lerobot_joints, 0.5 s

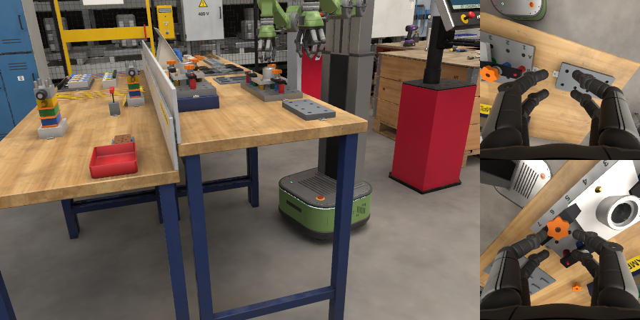R joints -33 -21 73 65 112 157 108, 404 11 1015, 0 0 -100, 80 60 0, 38, tips 18 -27 147, 18 27 146, -18 27 146, -18 -27 147. L joints 26 -11 87 38 64 -153 -52, 470 389 1069, 0 0 -100, 0 100 0, 36, tips 19 26 146, 18 -26 146, -18 -27 147, -18 27 147. Torso joints 811. Base. Camera 1422 1514 1225, -46 -81 -37, -86 50 -4
{"right_j1.pos": -32.7, "right_j2.pos": -21.2, "right_j3.pos": 72.8, "right_j4.pos": 64.8, "right_j5.pos": 112.3, "right_j6.pos": 156.9, "right_j7.pos": 108.3, "right_grip.pos": 30, "right_thumb_x.pos": 18.4, "right_thumb_y.pos": -26.8, "right_thumb_z.pos": 147.0, "right_index_x.pos": 18.4, "right_index_y.pos": 27.3, "right_index_z.pos": 146.4, "right_middle_x.pos": -18.4, "right_middle_y.pos": 27.1, "right_middle_z.pos": 146.3, "right_ring_x.pos": -18.4, "right_ring_y.pos": -27.0, "right_ring_z.pos": 146.7, "left_j1.pos": 26.2, "left_j2.pos": -10.7, "left_j3.pos": 87.4, "left_j4.pos": 37.8, "left_j5.pos": 64.2, "left_j6.pos": -152.5, "left_j7.pos": -52.0, "left_grip.pos": 29, "left_thumb_x.pos": 18.9, "left_thumb_y.pos": 26.1, "left_thumb_z.pos": 146.3, "left_index_x.pos": 18.4, "left_index_y.pos": -26.0, "left_index_z.pos": 146.5, "left_middle_x.pos": -18.4, "left_middle_y.pos": -26.6, "left_middle_z.pos": 146.6, "left_ring_x.pos": -18.4, "left_ring_y.pos": 26.6, "left_ring_z.pos": 146.9, "t1.pos": 810.5, "forward.pos": 0.0, "left.pos": 0.0, "turn_left.pos": 0.0}

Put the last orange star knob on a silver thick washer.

{"right_j1.pos": -15.5, "right_j2.pos": -7.5, "right_j3.pos": 67.2, "right_j4.pos": 49.1, "right_j5.pos": 126.7, "right_j6.pos": 139.2, "right_j7.pos": 63.9, "right_grip.pos": 30, "right_thumb_x.pos": 18.7, "right_thumb_y.pos": -27.0, "right_thumb_z.pos": 146.4, "right_index_x.pos": 18.4, "right_index_y.pos": 27.4, "right_index_z.pos": 146.6, "right_middle_x.pos": -18.4, "right_middle_y.pos": 27.2, "right_middle_z.pos": 146.3, "right_ring_x.pos": -18.4, "right_ring_y.pos": -27.1, "right_ring_z.pos": 146.8, "left_j1.pos": 26.2, "left_j2.pos": -10.8, "left_j3.pos": 87.4, "left_j4.pos": 37.9, "left_j5.pos": 64.2, "left_j6.pos": -152.6, "left_j7.pos": -52.0, "left_grip.pos": 29, "left_thumb_x.pos": 18.9, "left_thumb_y.pos": 26.2, "left_thumb_z.pos": 146.2, "left_index_x.pos": 18.4, "left_index_y.pos": -26.4, "left_index_z.pos": 146.5, "left_middle_x.pos": -18.4, "left_middle_y.pos": -26.5, "left_middle_z.pos": 146.7, "left_ring_x.pos": -18.4, "left_ring_y.pos": 27.4, "left_ring_z.pos": 146.8, "t1.pos": 810.5, "forward.pos": -0.1, "left.pos": -0.1, "turn_left.pos": 0.0}
